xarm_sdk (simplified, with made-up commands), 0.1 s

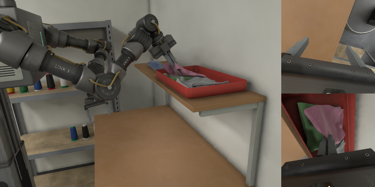R 702 -113 440, 55 -1 -83, 83 -1 55, 3. L 343 174 128, 14 0 -99, -99 1 -14, 106. Base. Camera 358 -959 592, 20 93 -30, 97 -23 -7
right.set_servo_cartesian([702.4, -112.6, 439.7, 146.3, 0.0, 89.0])
right.set_gripper_position(27)
left.set_servo_cartesian([342.6, 174.4, 127.7, -172.0, 0.0, -90.7])
left.set_gripper_position(819)
base.move(0.0, 0.0, 0.0)

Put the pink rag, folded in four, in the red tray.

right.set_servo_cartesian([700.6, -112.7, 435.2, 146.4, 0.0, 89.0])
right.set_gripper_position(42)
left.set_servo_cartesian([342.6, 174.4, 127.7, -172.1, 0.1, -90.7])
